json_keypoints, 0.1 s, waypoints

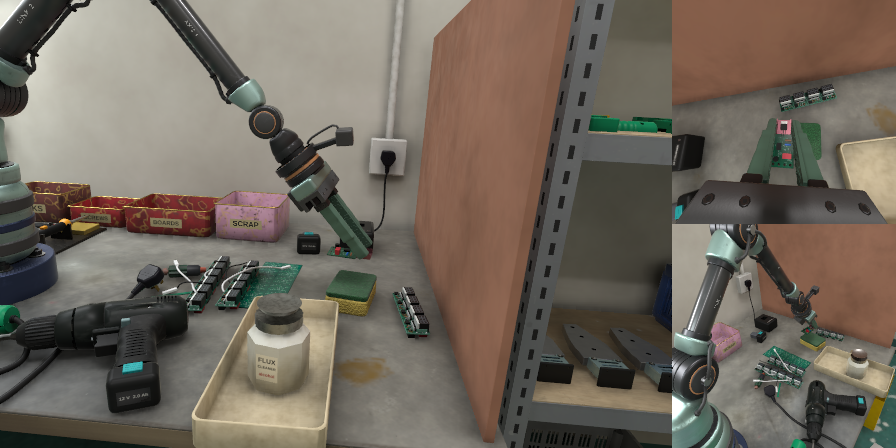R 445 -361 842, 49 -40 -77, -80 -56 -22, 21. Camera -8 -811 1057, 64 72 -28, 76 -65 5
{"arm": {"points": [386.1, -313.3, 934.8, 461.7, -349.8, 846.7, 428.9, -373.0, 837.7]}}

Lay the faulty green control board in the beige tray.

{"arm": {"points": [294.6, -343.5, 934.8, 363.0, -389.0, 845.8, 334.8, -405.1, 838.6]}}
